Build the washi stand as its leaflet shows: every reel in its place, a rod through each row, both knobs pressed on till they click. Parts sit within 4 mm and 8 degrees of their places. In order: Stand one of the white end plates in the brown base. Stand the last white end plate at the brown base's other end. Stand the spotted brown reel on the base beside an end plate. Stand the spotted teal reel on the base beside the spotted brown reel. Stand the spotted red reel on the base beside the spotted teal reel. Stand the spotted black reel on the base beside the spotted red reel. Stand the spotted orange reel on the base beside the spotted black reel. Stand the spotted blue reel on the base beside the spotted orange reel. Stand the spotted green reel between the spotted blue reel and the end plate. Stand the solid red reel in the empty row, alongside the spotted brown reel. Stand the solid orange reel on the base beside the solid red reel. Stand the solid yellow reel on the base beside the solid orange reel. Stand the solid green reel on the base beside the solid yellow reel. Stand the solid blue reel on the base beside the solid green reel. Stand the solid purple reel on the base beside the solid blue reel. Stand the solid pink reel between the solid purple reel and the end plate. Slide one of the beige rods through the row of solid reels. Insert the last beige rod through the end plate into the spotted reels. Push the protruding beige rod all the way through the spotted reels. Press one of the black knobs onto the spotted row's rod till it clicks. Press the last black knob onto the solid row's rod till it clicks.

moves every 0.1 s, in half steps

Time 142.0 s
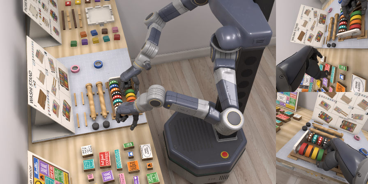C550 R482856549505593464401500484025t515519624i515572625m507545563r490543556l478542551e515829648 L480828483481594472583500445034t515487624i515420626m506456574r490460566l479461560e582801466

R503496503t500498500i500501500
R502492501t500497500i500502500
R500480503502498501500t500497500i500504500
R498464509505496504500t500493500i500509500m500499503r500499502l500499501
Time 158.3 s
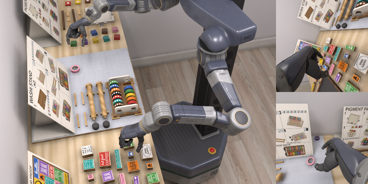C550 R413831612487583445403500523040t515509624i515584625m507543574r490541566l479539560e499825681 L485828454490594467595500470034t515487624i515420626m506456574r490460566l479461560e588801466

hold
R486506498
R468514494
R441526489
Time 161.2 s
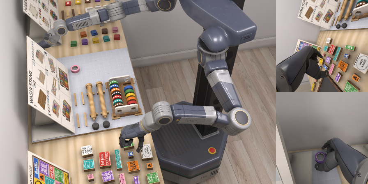C550 R359857600487583445403500523039t515509624i515584625m507543574r490541566l479539560e465812651 L485828454490594467595500470034t515487624i515420626m506456574r490460566l479461560e588801466

R502522501t500504500i500495500
R502518501t500504500i500495500
R502510501t500503500i500495500
R502502501t500503500i500495500
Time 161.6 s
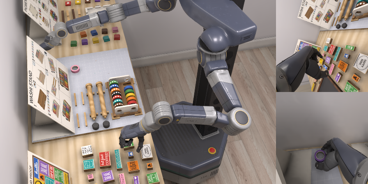C550 R359861600487583445403500523032t515513625i515577626m507543574r490541566l479539560e465813650 L485828454490594467595500470034t515487624i515420626m506456574r490460566l479461560e588801466

Rt500504500i500495500
R502500501t499505500i500494500
R505488504t499505500
R513472509t499500500i500497500
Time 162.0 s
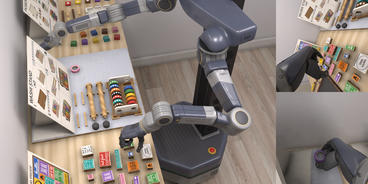C550 R359860600487583445403500523028t515516625i515574626m507543574r490541566l479539560e465813651 L485828454490594467595500470034t515487624i515420626m506456574r490460566l479461560e588801466

R542460518502498501500t501506499i501494499m500500499r500500499l500500499e524508552
R575462523503498500500t501512498i501488497m500500497r500500497l500500497e544518575
R604472527506496500500t501514498i501487497l501500497e564532576
R621482525506494500500t501515498i501486497m500500497r500500497e579542568
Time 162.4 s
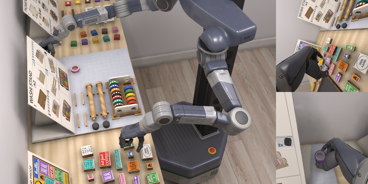C550 R374853605488584448402499521026t515517624i515572625m507543572r490540564l479539557e475818665 L485828454490594467595500470034t515487624i515420626m506456574r490460566l479461560e588801466

R627488525506494500500t502516497i502485496m500500497r500500497l501501497e586544559
R628488524507492498500i502485497m500500497e586538548
R627480512513486498500m500500497r500500497l500500498e574524540
R622470497521480497500t501516497m500500497r500500497l500500498e551504533
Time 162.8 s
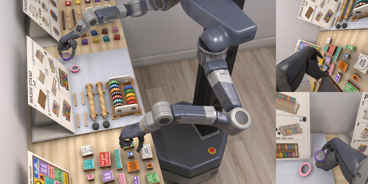C550 R401850609490587453401497516026t516517624i515572625m507543568r490540561l479540554e494826676 L485828454490594467595500470034t515487624i515420626m506456574r490460566l479461560e588801466

R601460472534470498500e495472524
R577450448545462500500m500500497r500501497l500501498e439440513
R559448438548460499500e410424496
R551450441544462498500e409424479
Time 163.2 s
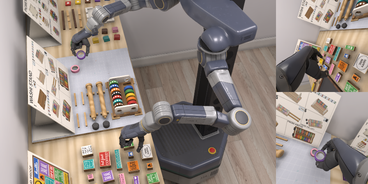C550 R420840601498598480401496490025t516518624i515572625m507543565r490541557l479540552e486816679 L485828454490594467595500470034t515487624i515420626m506456574r490460566l479461560e588801466

R538462456531472498500m500501498r499501499l500501499e432440475
R525476474520482499500
R515488489t500512498i502487497m500501499r500501499l500501499
R505494497503496500500t499507499i501491498r500501499
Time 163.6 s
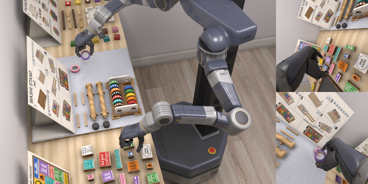C550 R426835595501600496403500475026t516518624i515572625m507544563r490542556l478541551e475807675 L485828454490594467595500470034t515487624i515420626m506456574r490460566l479461560e588801466

Rt499505500i501493499
Rt500506499m500500501r500501500l500500501
R502500501t501508499r500500501
Rt501508499i501494499
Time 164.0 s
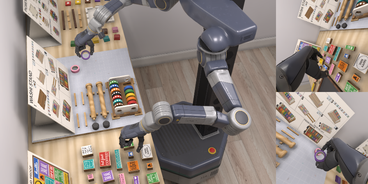C550 R426834595501600497403500474027t515516624i515572625m507545563r490543556l478542551e475807675 L485828454490594467595500470034t515487624i515420626m506456574r490460566l479461560e588801466

Ri501493499
R502500501t501509499i501491498
Rt501511499i501489498m500500499r500501499
Rt501513498i501488497l501500499
R502500501t501515498i502487497
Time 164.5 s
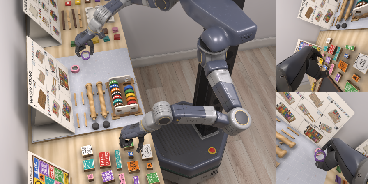C550 R426835595501600497403500474027t516517624i515572625m507545563r490543556l478542551e475807675 L485828454490594467595500470034t515487624i515420626m506456574r490460566l479461560e588801466

Rt501509499i501492499l500500499
Rt500508499i500494499 B497501496
Rt500509499i500492499 B488502484
Rt500507499i500493499l501500501 B475505466
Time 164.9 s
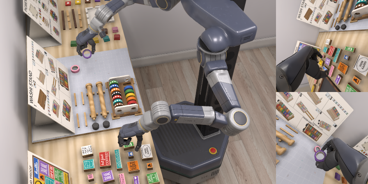C550 R429835600501600497403501477027t515517624i515573625m507545563r490543556l478542551e479807677 L483829458489594468594500467034t515487624i515420626m506456574r490460566l479461560e588801466

Rm500500501r500500501 B464508451
Ri501493499 B457509443
Rr500499501 B455509441
B460509446
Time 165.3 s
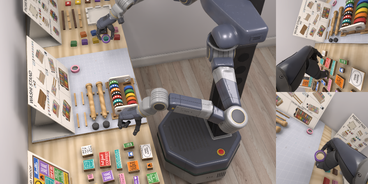C550 R453834628500600497400500495027t515517624i515573625m507545564r490543557l479542552e513807694 L482827478483594470587500451034t515487624i515420626m506456574r490460566l479461560e585801467

B469507457
B482504474
hold
hold
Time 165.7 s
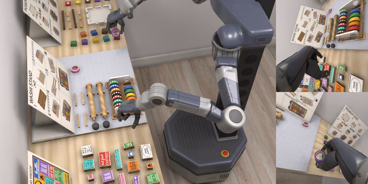C550 R462834636500600497400500501027t515517624i515573625m507545564r490542557l479542552e531807700 L481828485481594471584500445034t515487624i515420626m506456574r490460566l479461560e583801468

hold
hold
hold
hold
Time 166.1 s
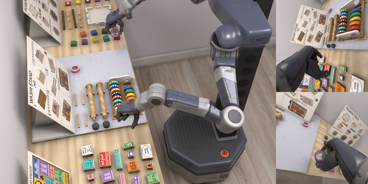C550 R461835636500600497400500501027t515517624i515573625m507545564r490542557l479542552e530807700 L481828485481594471584500445034t515487624i515420626m506456574r490460566l479461560e583801468

hold
hold
hold
hold
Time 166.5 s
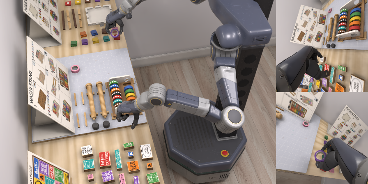C550 R461835636500600497400500501027t515517624i515573625m507545564r490542557l479542552e530807700 L480828485482594471584500445034t515487624i515420626m506456574r490460566l479461560e583801468

R506504490507496504500
R508514475516488509500
R511528454526474525500
R517538435533462542500
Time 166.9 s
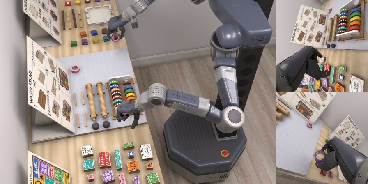C550 R462839629486598511402487486027t515517624i515573625m507545564r490542557l479542552e528808698 L480828485481594471584500445034t515487624i515420626m506456574r490460566l479461560e583801468

R523546425540460548500e480518474
R525550419547464546500e460522452
R517546417556480527500e442552399
R510544418564500508500e440576350
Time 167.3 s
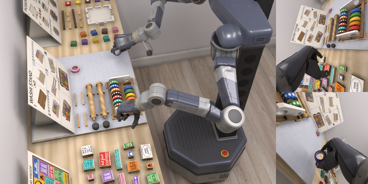C550 R465849612457581541413475458027t515517624i515573625m507545564r490542557l479542552e520815685 L481828485481594471584500445034t515487624i515420626m506456574r490460566l479461560e583801468

R510544421569508494500t501508499i501491498e447560332
R512542425569508488500t501510499i501490498r499501499e450522340
R512532447549504492500t501508499i501492498
R508522472525498498500t500508499i501493499
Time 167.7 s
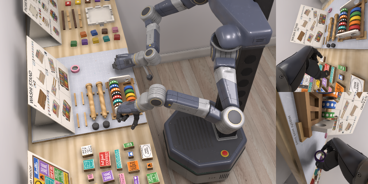C550 R467857599464558573410499456027t516517624i515572625m507545564r490543557l479542552e510822653 L480828484482594472584500445034t515487624i515420626m506456574r490460566l479461560e583801468

R504512493510496501500t500510499i501491499
R503504500502498501500t500511498i501490498m500500499r500500499
Rt501513498i502488497l500500499
Rt500508499i501492498m500501499
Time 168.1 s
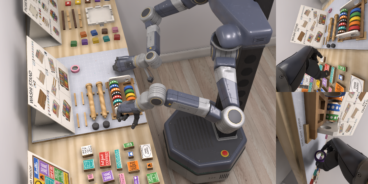C550 R467858599463556574411500455026t516517624i515572625m507545563r490543556l478542551e510822650 L480828485481594471584500445034t515487624i515420626m506456574r490460566l479461560e583801468

Rt500505499i501494499
R502498501497500500500t500502500i500498500m500500501l500500501
R503498503494500498500t500499500i499500500m500499501
R503498505490500494500t500499500i500502500
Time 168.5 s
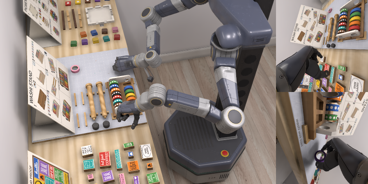C550 R468858599464559572411500455029t515515624i514574625m507545564r490543556l478542551e510822651 L480828485481594471584500445034t515487624i515420626m506456574r490460566l479461560e583801468

R502496504484500491500t500498500i500503500
R500494506471500485500t500496500i500504500
R498494509457500479500t500495500i500507500m500499504r500499504l501498502
R497494513446500474500t500498500m500500506l501499503e534516564
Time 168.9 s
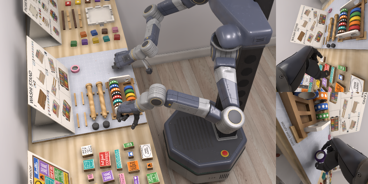C550 R467858599473580554411500455035t515511624i515580625m507544566r490542558l478541553e513825659 L480828485481594472584500445034t515487624i515420626m506456574r490460566l479461560e583801468

R498492514440500472500m500499507r500498507l501498505
R498494514438500470500m500500506
R495496515441500470500m500500504r500500503l500500503
R494496513443500471500m500500503r500500502l500500502
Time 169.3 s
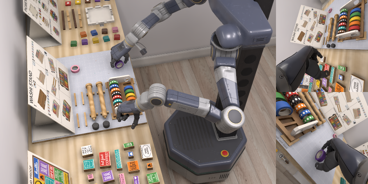C550 R467858600494599513411500455036t515512624i515582625m507543573r490541564l478540557e525830672 L480828485481594471584500445034t515487624i515420626m506456574r490460566l479461560e583801468

R495496512446500474500r500500502e552522529
R498498511459500480500l500500501e538514520
R499498507474500488500r500499501l501500501e523510510
R500500503487500494500
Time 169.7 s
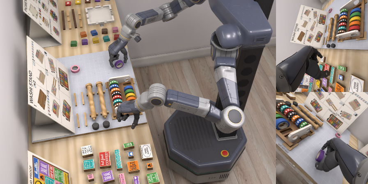C550 R467857601507599485411500455036t515512624i515582625m507543574r490540566l479539559e534834676 L480828485481594471584500445034t515487624i515420626m506456574r490460566l479461560e583801468

hold
hold
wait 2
R504500501500502500500t499505500i500495500
R504500501500504500500
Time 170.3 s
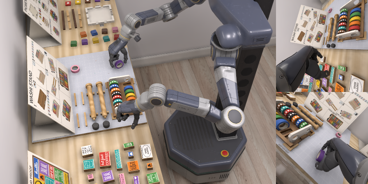C550 R467857601508598485410500456034t515513624i515581625m507543574r490540566l479539559e535835676 L480828485481594471584500445034t515487624i515420626m506456574r490460566l479461560e583801468

Rt500505500i501495500
R502496501t500504500i500495500
R501482498t500504500i500495500
R502464494502502501500t500499500i500499500
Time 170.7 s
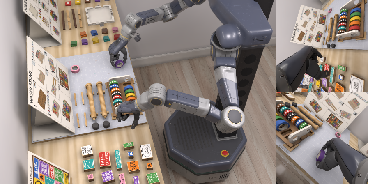C550 R467856600507599485410500457027t515517624i515575625m507543574r490540566l479539559e534834676 L480828485481594471584500445034t515487624i515420626m506456574r490460566l479461560e583801468

R510436477502504504500t501505499i501495499m500500499
R518414455505508507500t501511498i501490498m500500497r500500497l500500498e432460481
R527418426509514508500t501516497i501485497
R536438401512518510500m500500497r500500497l501500497
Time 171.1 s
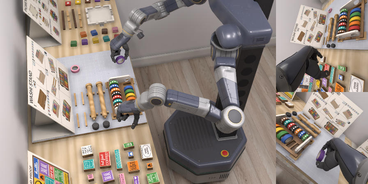C550 R470840590502599488407498463025t515519624i515574625m507543572r490540564l479539558e520827671 L480828485481594471584500445034t515487624i515420626m506456574r490460566l479461560e583801468

R540476384512520513500t501516497i502485497m500500497r500500497
R540512381512522513500m500500497l501501498e448474383
R535546398511518512500m500500497r500500497l500500498e474488395
R527566423509514511500m500500497l500500498e497504421
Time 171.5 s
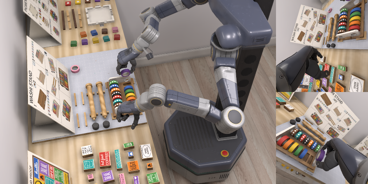C550 R478842566492600498403492477025t515519624i515574625m507543568r490540561l479540555e509821647 L480828484482594471584500445034t515487624i515420626m506456574r490460566l479461560e583801468

R520560456505508507500m500500497r500501497l500500498
R510540482500504503500
R504522498i502484497m500501497r500501498l500501498
hold
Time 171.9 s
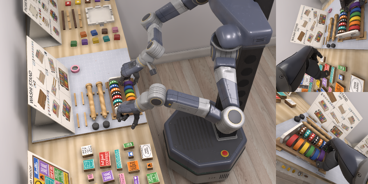C550 R480851560489599501402489481025t515519624i515574625m507544565r490541558l479540553e511824641 L480828485481594471584500445034t515487624i515420626m506456574r490460566l479461560e583801468

hold
Rm500501499r500501499l500501499
hold
R502498501
Rr499501499
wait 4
R502498504
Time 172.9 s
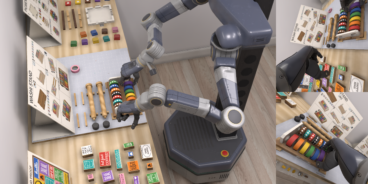C550 R480851560489599501402489481026t515519624i515574625m507545563r490542556l478542551e511824641 L480828485481594471584500445034t515487624i515420626m506456574r490460566l479461560e583801468

hold
hold
hold
R500502503
R499506504
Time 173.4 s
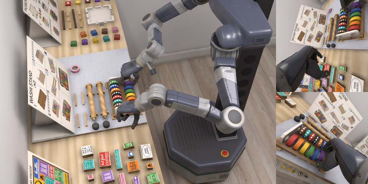C550 R480852560489599501402489481026t515519624i515574625m507545563r490542556l478542551e511824641 L480828485481594471584500445034t515487624i515420626m506456574r490460566l479461560e583801468

R500506503
R502504501
R501502498
R503502497
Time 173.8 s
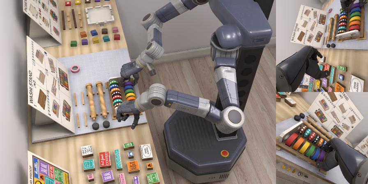C550 R480853560489599501402489481026t515519624i515574625m507545563r490542556l478542551e511825641 L480828485481594471584500445034t515487624i515420626m506456574r490460566l479461560e583801468

R503502500497500500500
R502504504493500499500
R499504507489498498500
R499504510489498498500
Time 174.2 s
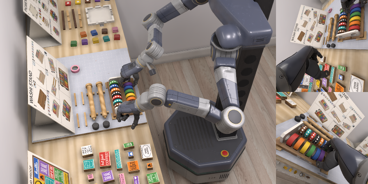C550 R480854560490599496402489481026t515519624i515574625m507545563r490542556l478542551e513826644 L480828485481594471584500445034t515487624i515420626m506456574r490460566l479461560e583801468

R501506508489498498500
R500504506489498498500
R500502506
hold
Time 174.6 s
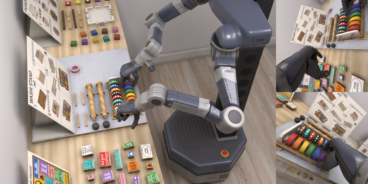C550 R479855561492599489403489480026t515519624i515574625m507545563r490542556l478542551e515829648 L480828485481594471584500445034t515487624i515420626m506456574r490460566l479461560e583801468

hold
hold
hold
R503498503t500508499i500492499
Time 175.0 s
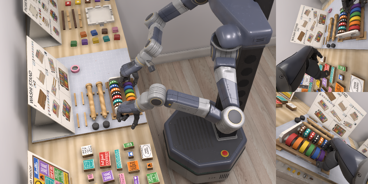C550 R480855561491599489403489480026t515519624i515574625m507545563r490542556l478542551e515829648 L480828485481594471584500445034t515487624i515420626m506456574r490460566l479461560e583801468

R503496503t500499500i500499500
Rt500498500i500501500
R502492501t500497500i500503500
R500478503t500497500i500504500e489486498
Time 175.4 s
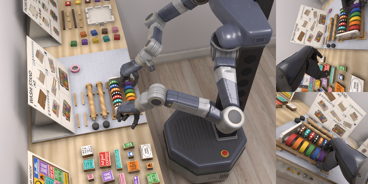C550 R480854561492599489403489480030t515516624i515576625m507545563r490542556l478542551e515829648 L480828485481594471584500445034t515487624i515420626m506456574r490460566l479461560e583801468

R495464506505496504500t500493500i500508500m500499503r500499502l500499501e479476497
R469450518519484511500i500508500m500499507r501497503l501497503
R437442530531474519500t500495500m500498507r500499506l501498505
R411454545537470521500m500499507r500499504l501499503
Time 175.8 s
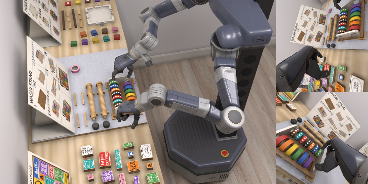C550 R469843566481598504408484465040t515509624i515584625m507543570r490540561l479539555e508820649 L480828485481594471584500445034t515487624i515420626m506456574r490460566l479461560e583801468

R397474554538468523500m500500505r500500503l500500502e470444538
R392488557538468523500r500500502l500500502e478450544
R389496557536470523500r500500502e486458541
R389502557534470522500r500500502e491464537
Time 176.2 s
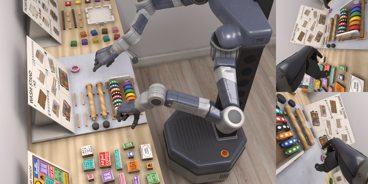C550 R444841579462589525422484439041t515509624i515585625m507544574r490540563l478539557e503809657 L480828485481594471584500445034t515487624i515420626m506456574r490460566l479461560e583801468

R391506559534470522500r500500502l501500502e492466533
R392516560536468523500r500500502e495472527
R396530558537468524500r500500502e497480519
R411552550536468523500l500500501
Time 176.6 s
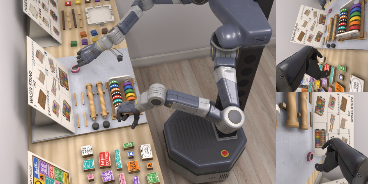C550 R419845592441572537441493420041t515509624i515585625m507544574r490540566l479539559e501803663 L480828485481594471584500445034t515487624i515420626m506456574r490460566l479461560e583801468

R432568539533470520500
R461562524521480516500
R486546509511490509500
R499524502
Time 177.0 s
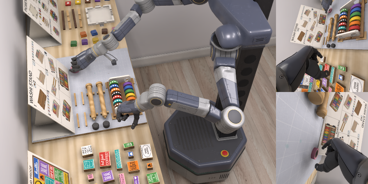C550 R411856596430560539452500412041t515509624i515585625m507544574r490540566l479539559e502806662 L480828485481594471584500445034t515487624i515420626m506456574r490460566l479461560e583801468

R503508500
hold
hold
hold
R502510501t500506500i500495500
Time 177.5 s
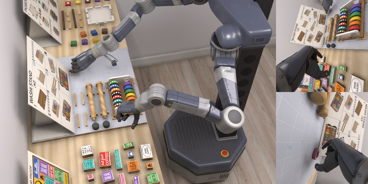C550 R411857596430560538452500412041t515509624i515585625m507544574r490540566l479539559e503806661 L480828485481594471584500445034t515487624i515420626m506456574r490460566l479461560e583801468

R500520500500498500500
R501522498i500495500
R500520500t500504500i500495500
Ri500495500
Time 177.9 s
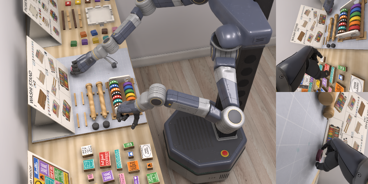C550 R410861595430560538453500412032t515515624i515579625m507544574r490540566l479539559e503809660 L480828485481594471584500445034t515487624i515420626m506456574r490460566l479461560e583801468

R502502501t500503500i500495500
Rt500504500i500495500
R503498503i500495500
R504486501497502497500t501501500i501498500
